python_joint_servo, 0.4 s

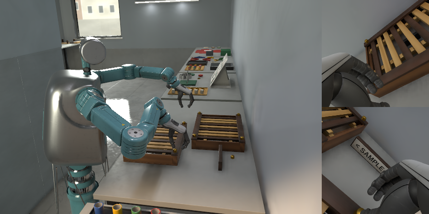R joints 62 65 -55 136 41 -100 87, 457 -305 95, 0 0 -100, 88 -48 0, 27, tips 15 25 125, 24 67 125, 7 67 126. L joints 102 26 -90 79 65 -63 45, 661 98 139, 1 1 -100, -97 26 0, 27, tips 15 -26 124, 24 -68 125, 6 -68 125. Torso joints 230. Base. Camera 49 -1386 686, 28 90 -33, 95 -30 -4
right.servo_j([1.086, 1.142, -0.961, 2.369, 0.713, -1.740, 1.516])
right.gripper.move(0.027)
right.move_thumb(0.015, 0.025, 0.125)
right.move_index(0.024, 0.067, 0.125)
right.move_middle(0.007, 0.067, 0.126)
left.servo_j([1.777, 0.447, -1.567, 1.383, 1.131, -1.095, 0.783])
left.gripper.move(0.027)
left.move_thumb(0.015, -0.026, 0.124)
left.move_index(0.024, -0.068, 0.125)
left.move_middle(0.006, -0.068, 0.125)
torso.move(0.230)
base.move(0.000, 0.000, 0.000)

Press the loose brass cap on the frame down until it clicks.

right.servo_j([1.040, 1.137, -0.988, 2.420, 0.654, -1.754, 1.569])
right.gripper.move(0.026)
right.move_thumb(0.015, 0.026, 0.124)
right.move_middle(0.007, 0.067, 0.125)
left.servo_j([1.776, 0.447, -1.567, 1.383, 1.130, -1.093, 0.783])
left.gripper.move(0.026)
left.move_thumb(0.015, -0.027, 0.124)
left.move_index(0.024, -0.067, 0.125)
left.move_middle(0.006, -0.067, 0.125)
